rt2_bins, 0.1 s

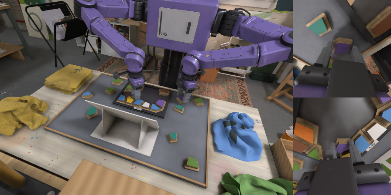R 411 -99 48, 0 1 -100, 70 72 1, 35. L 317 129 44, 0 0 -100, -78 -62 0, 52. Base. Camera 930 149 552, -70 -25 -67, -37 93 4

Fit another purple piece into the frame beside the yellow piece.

0 129 128 127 128 128 128 165 129 128 127 128 128 128 115 128 128 128
